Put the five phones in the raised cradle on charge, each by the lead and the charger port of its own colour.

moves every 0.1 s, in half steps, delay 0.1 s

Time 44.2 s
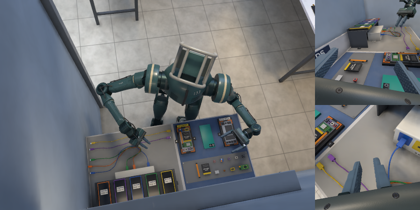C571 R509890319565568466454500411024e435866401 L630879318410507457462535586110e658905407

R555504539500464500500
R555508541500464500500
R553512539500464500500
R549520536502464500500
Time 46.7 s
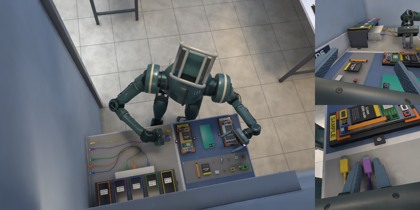C571 R541914335571569510514500401024e453887385 L630879318410507457462535586110e658905407

R498500500500500500476
hold
hold
hold
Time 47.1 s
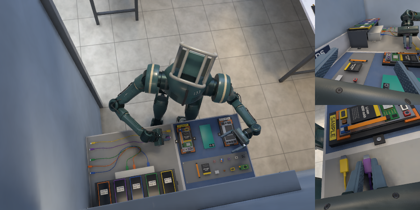C571 R541914335571569510514500401015e453887385 L630879318410507457462535586110e658905407

hold
hold
R494474499
R484444497500504500500
R469430489500514500500
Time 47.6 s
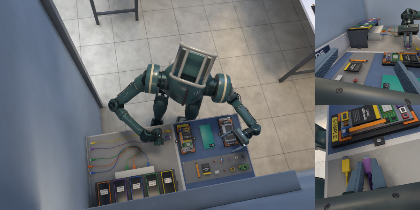C571 R540908334572569509512500401015e451885384 L630879318410507457462535586110e658905407

R455428486500522500500
R445432481500530500500
R440438477500534500500
R434452472500536500500
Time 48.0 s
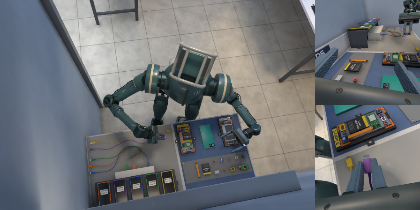C571 R528893330572569493491500400015e442876390 L630879318410507457462535586110e658905407

R428466470500538500500
R423478465500538500500
R423490463500536500500
R421498461500536500500
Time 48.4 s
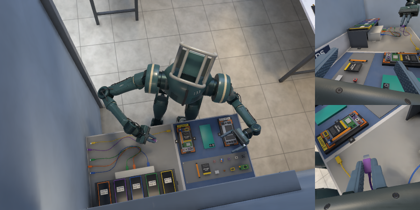C571 R512888323567569474464500407015e436867399 L630879318410507457462535586110e658905407

R417502459500538500500
R415502458500538500500
R415500460500536502500
R415500460502538502500
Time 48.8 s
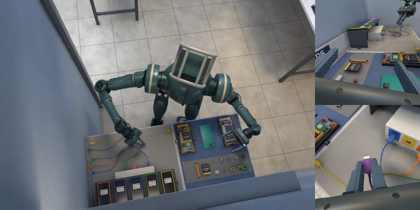C571 R493888314557569456439500421015e432859407 L630879318410507457462535586110e658905407

R417502461502538500500
R415502458500538500500
R417504459500538502500
R423512459500538502500
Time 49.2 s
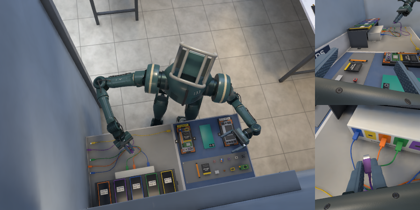C571 R475888305543569442419500441015e431856409 L630879318410507457462535586110e658905407

R431522458500538500500
R442538455500538500500
R452550454500536500500
R468552455500532502500
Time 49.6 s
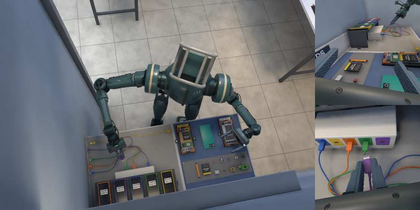C571 R463894296527569433407501463015e432859407 L630879318410507457462535586110e658905407

R480548456500530502500
R493534461500524500500
R501522468500518500500
R502512482
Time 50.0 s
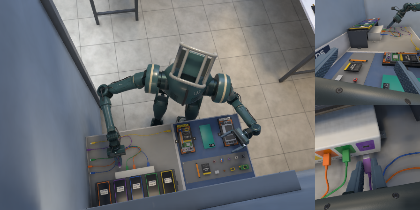C571 R460903287512569429401501483015e437869399 L630879318410507457462535586110e658905407

R503504494
hold
R500500500500500500500
R500500498
R503498494498500500500
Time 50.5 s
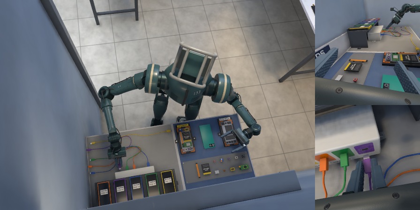C571 R460904286511569429401500485015e437870398 L630879318410507457462535586110e658905407

R503498488
R501500486
R501500488
R501500488
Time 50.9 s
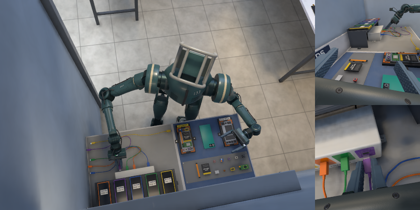C571 R460904283511569428401500484015e439872396 L630879318410507457462535586110e658905407

R503500486
hold
hold
hold
R501502488
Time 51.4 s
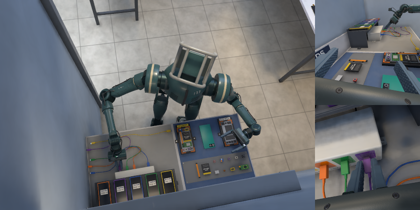C571 R460904282511569429401500485015e439872395 L630879318410507457462535586110e658905407

R504502480
R504502476
R504504472
hold
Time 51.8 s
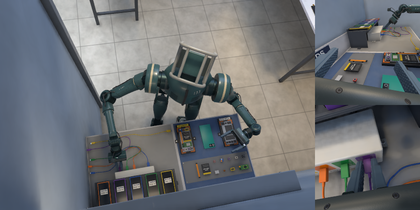C571 R461904280511570430401500485015e440873392 L630879318410507457462535586110e658905407

hold
R501500492
R500500502
R500498502
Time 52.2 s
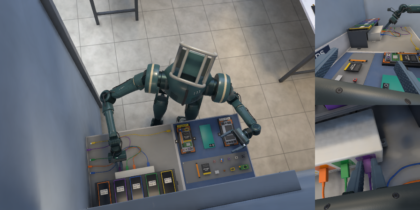C571 R461904280511569429401500484015e440873393 L630879318410507457462534586110e658905407

hold
R500498500498500500500
hold
hold
R500498502500500500510
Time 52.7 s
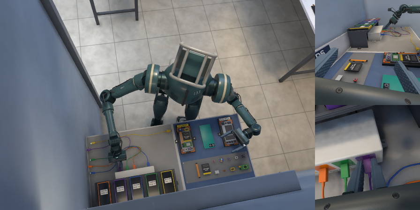C571 R461904280511569428401500484015e440873393 L630879318410507457462535586110e658905407

R500498502500500500509
hold
hold
hold
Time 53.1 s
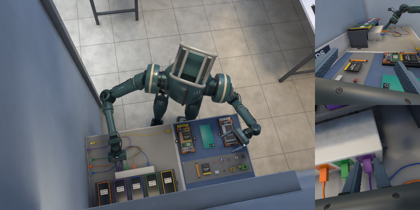C571 R460904281511569428401500484024e440873394 L630879318410507457462535586110e658905407

hold
R501478514
R504456528500496500500
R516450546500484500500
R533462555500474500500
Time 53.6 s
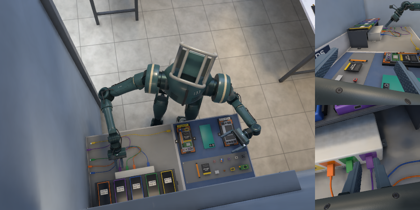C571 R462896286515569429402500479024e436868398 L630879318410507457462535586110e658905407

R543472560500468500500
R549478561500464500500
R553484561500462498500
R557488557500462498500
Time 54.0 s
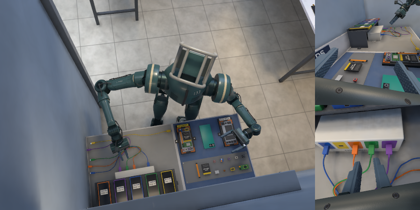C571 R472891300532569435411500455024e432859407 L630879318410507457462535586110e658905407

R562492554500464500500
R564494552500464500500
R564496550500462498500
R566500550500462498500
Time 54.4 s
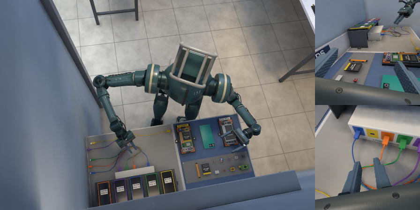C571 R486890312549569446426500432024e431855411 L630879318410507457462535586110e658905407

R568500548500464500500
R568500548500462500500
R568500548500462498500
R568500548500464498500
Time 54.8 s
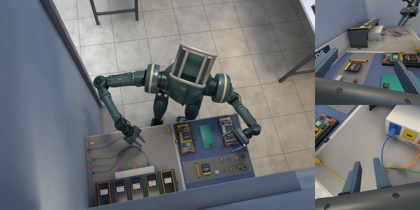C571 R499890321561569460445500416024e431856410 L630879318410507457462535586110e658905407

R566500548500464500500
R564502550500464500500
R562506552502464500500
R562510552500462500500
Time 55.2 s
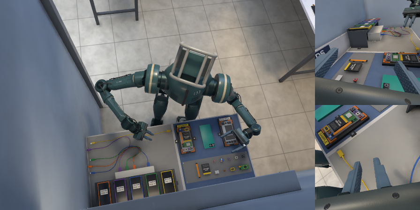C571 R515891333570569481473500404024e434864405 L630879318410507457462535586110e658905407

R560518549500462500500
R556526545500464500500
R547536534500466498500
R540544524500466498500
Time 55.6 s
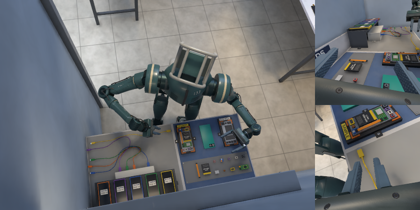C571 R526895342573569498498500400024e437870400 L630879318410507457462535586110e658905407

R527542512500474500500
R518532506500482500500
R508518503500490500500
R502506500
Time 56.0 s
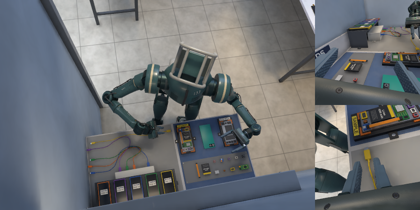C571 R531904345572568512516500401024e443879394 L630879318410507457462535586110e658905407

hold
R500500500
R502502500
R516512503
R532522507
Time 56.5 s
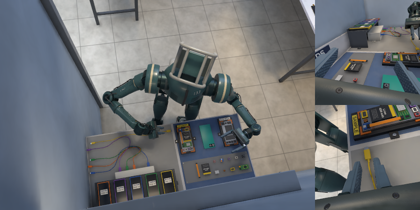C571 R532905345572569511516500401024e443879394 L630879318410507457462535586110e658905407

R538528507500502502500
R536528505
R526524504
R516520503
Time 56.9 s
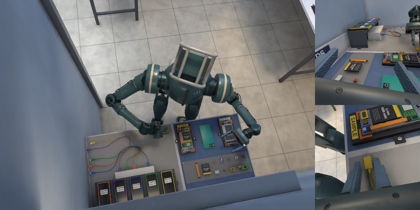C571 R540911347571569511515500401024e448885392 L630879318410507457462535586110e658905407

R510518501
R508518501
R506512503
hold
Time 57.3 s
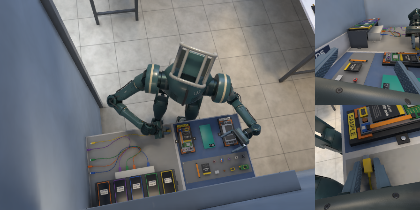C571 R542914347571569511515500401024e449886393 L630879318410507457462535586110e658905407

hold
R500500500500500500476
hold
hold
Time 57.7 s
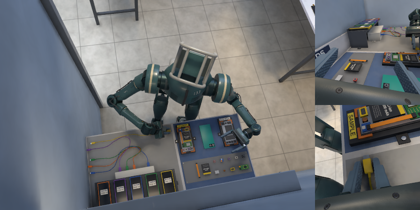C571 R542914347571569511515500401018e449886393 L630879318410507457462535586110e658905407

hold
hold
hold
R492472497
R484444495500504500500
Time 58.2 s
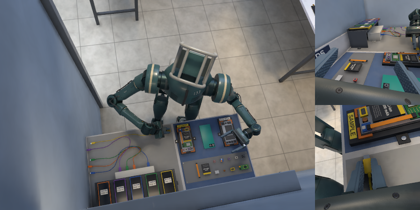C571 R542912347571569511515500401015e449885392 L630879318410507457462535586110e658905407

R475430490500514500500
R467428483502524500500
R462434479502532500500
R460444474500536500500
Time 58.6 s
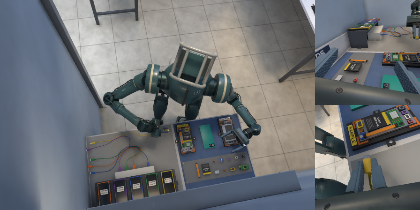C571 R536899344572569502502500400015e444880393 L630879318410507457462535586110e658905407

R456454470500538500500
R457466466500536500500
R454476458500538500500
R450486453500538500500
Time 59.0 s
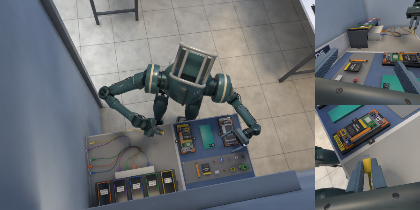C571 R525889336569569479470500405015e437869400 L630879318410507457462535586110e658905407

R448496449500538500500
R447500445500538500500
R447500445500538500500
R447502445500538502500
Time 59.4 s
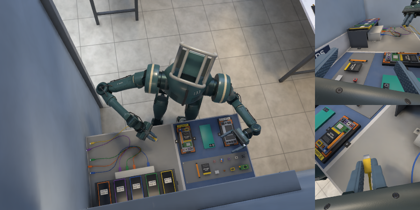C571 R515888326562569462447501415015e435866403 L630879318410507457462535586110e658905407

R448502447500536502500
R449502445500536502500
R451504445500538500500
R454510448500538500500
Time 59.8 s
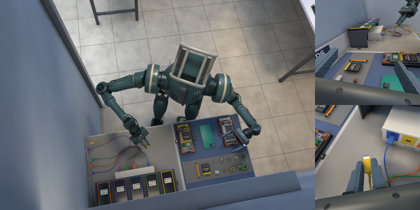C571 R502888312547569445423500436015e435865403 L630879318410507457462535586110e658905407

R460520450500538502500
R466532453500538502500
R474544454500538500500
R482550456500536500500
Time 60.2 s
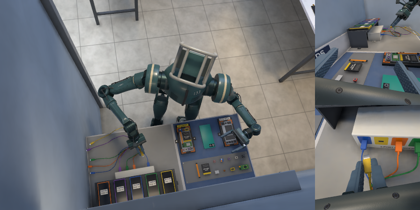C571 R495895301529569434408500460015e438872399 L630879318410507457462535586110e658905407

R491546461500532502500
R497536464500528502500
R499524468500522502500
R500516474500516500500
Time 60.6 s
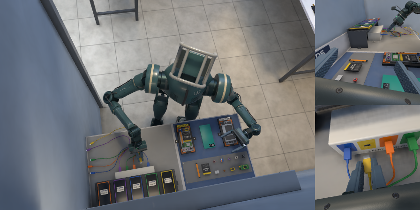C571 R494903293514570430402500480015e445882393 L630879318410507457462535586110e658905407

R501508484498510500500
hold
hold
hold
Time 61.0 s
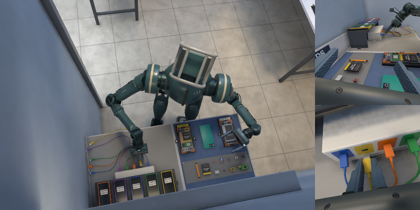C571 R494904291511569428401500485015e447884392 L630879318410507457462535586110e658905407

R502500496500498500500
R503500490
R503500488
R501500488
R501500488
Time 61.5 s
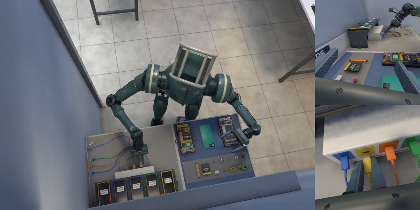C571 R494904290512569429401500484015e448884390 L630879318410507457462535586110e658905407

R503500486
hold
hold
R500500496
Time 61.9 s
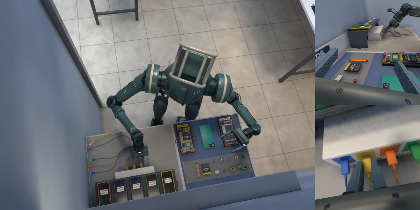C571 R495904288511569429401500484015e449885388 L630879318410507457462535586110e658905407

hold
R501500494
R501502488
R502502480
R502502476
R502504474
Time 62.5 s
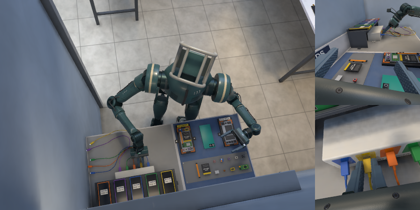C571 R495904286511570429401500484015e450885387 L630879318410507457462535586110e658905407

R502504478
R502502482
R501502492
R500500502
